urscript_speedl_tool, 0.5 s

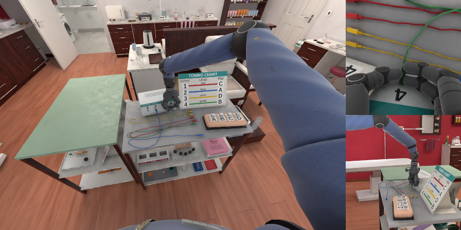R -11 693 750, 5 100 1, -93 5 -38, 1, tips 0 -14 159, 15 9 161, -15 11 161. Base. Camera 744, 0 71 70, 100 0 0

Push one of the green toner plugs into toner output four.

speedl(in_tool([-0.003, 0.002, 0.000, -0.06, 0.00, 0.00]), a=5)
rq_move(255)
set_thumb([0.000, 0.000, 0.000])
set_index([0.000, 0.000, 0.000])
set_middle([0.000, 0.000, 0.000])
set_base([0.000, 0.000, 0.000])
